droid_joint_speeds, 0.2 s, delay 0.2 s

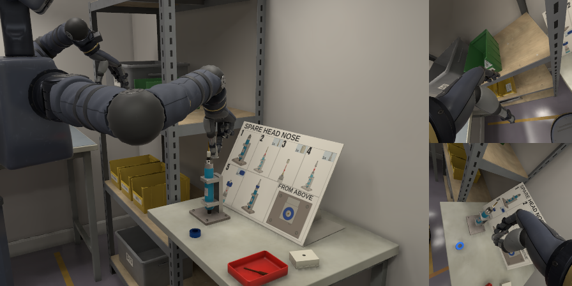R joints 91 100 -84 126 98 -59 -7, 400 -369 255, 0 0 -100, 85 53 0, 7, tips 15 35 124, 24 57 126, 7 58 125, -10 42 56, -22 42 51. L joints 114 45 -75 135 88 -101 89, 384 126 389, 0 0 -100, -100 0 0, 96, tips 15 12 123, 21 -106 124, 4 -106 125, -13 -107 122, -28 -104 102. Torso joints 674. Base. Camera -326 -1102 532, 68 69 -25, 71 -71 -1

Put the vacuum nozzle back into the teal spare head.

[-0.02, -0.65, 0.10, -0.08, -0.34, -0.09, 0.63, 1.00, 0.000, 0.000, 0.000, 0.000, 0.000, 0.000, 0.000, 0.000, 0.000, 0.000, 0.000, 0.000, 0.000, 0.000, 0.000, 0.01, 0.00, 0.01, 0.01, 0.01, -0.01, 0.01, 0.00, 0.000, 0.000, 0.000, 0.000, 0.000, 0.000, 0.000, 0.000, 0.000, 0.000, 0.000, 0.000, 0.000, 0.000, 0.000, 0.000, 0.000, 0.000, 0.00]
